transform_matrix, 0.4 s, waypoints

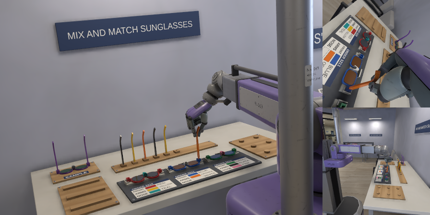R 672 -21 125, 14 0 -99, 18 98 2, 0, tips 15 42 121, 17 55 121, 7 33 70, -8 29 64, -17 31 56. Base. Camera -443 560 534, 91 -36 -22, -39 -92 -10
matrix: -0.972 0.184 0.144 0.672 0.185 0.983 -0.005 -0.021 -0.142 0.022 -0.990 0.125; gripper: 0.000; thumb: 0.015 0.042 0.121; index: 0.017 0.055 0.121; middle: 0.007 0.033 0.070; ring: -0.008 0.029 0.064; little: -0.017 0.031 0.056
base: 0.000 0.000 0.000

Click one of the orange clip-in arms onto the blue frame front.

matrix: -0.972 0.184 0.144 0.672 0.185 0.983 -0.005 -0.021 -0.142 0.022 -0.990 0.123; thumb: 0.021 0.069 0.106; index: 0.022 0.029 0.108; ring: -0.008 0.029 0.063; little: -0.016 0.031 0.057
